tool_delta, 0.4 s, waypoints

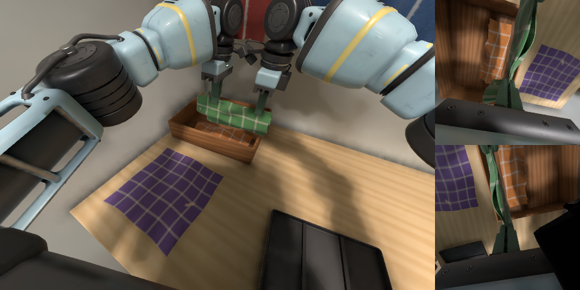R 121 244 387, -8 100 2, 43 1 90, 3. L -6 247 454, -9 100 -4, -44 -7 -90, 3. Base. Head 12 45. Camera 443, 0 71 71, 100 0 0

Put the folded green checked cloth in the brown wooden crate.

R542511533500505500498 L458487532499496501497 E500500
